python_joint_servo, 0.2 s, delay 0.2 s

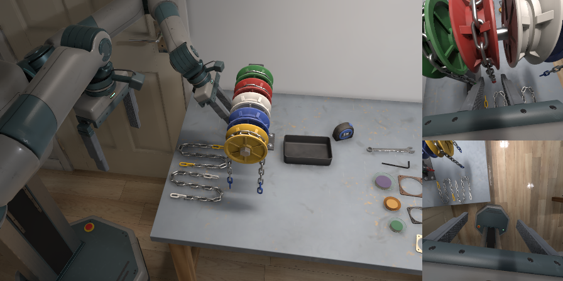R joints 120 10 -82 101 -58 96 -85, 439 55 1231, 0 0 -100, 0 -100 0, 128. L joints 116 78 -120 129 -120 70 -109, 561 452 992, 52 12 -85, 23 -97 0, 44. Torso joints 704. Base. Camera 884 -384 1869, -29 60 -74, 92 38 -5
right.servo_j([2.099, 0.173, -1.432, 1.766, -1.012, 1.676, -1.480])
right.gripper.move(0.128)
left.servo_j([2.022, 1.357, -2.102, 2.254, -2.088, 1.217, -1.907])
left.gripper.move(0.044)
torso.move(0.704)
base.move(0.000, 0.000, 0.000)

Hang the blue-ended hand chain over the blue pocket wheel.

right.servo_j([2.098, 0.174, -1.433, 1.767, -1.014, 1.675, -1.481])
left.servo_j([2.042, 1.248, -2.084, 2.311, -1.977, 1.306, -1.787])
